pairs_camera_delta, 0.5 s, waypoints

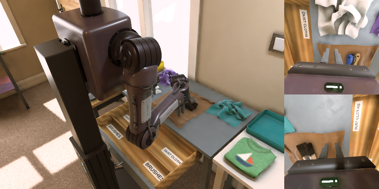R 206 98 1106, 16 76 63, -78 49 -40, 21. L 63 -3 1259, 18 75 63, 77 -51 39, 16. Base. Camera 1613, -10 -80 -59

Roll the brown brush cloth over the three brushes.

R: position x=+26 y=-52 z=+58 rotation rx=-1.7 ry=-1.1 rz=+1.8 grip=+66 | L: position x=+37 y=-42 z=+30 rotation rx=+0.3 ry=+0.6 rz=-0.1
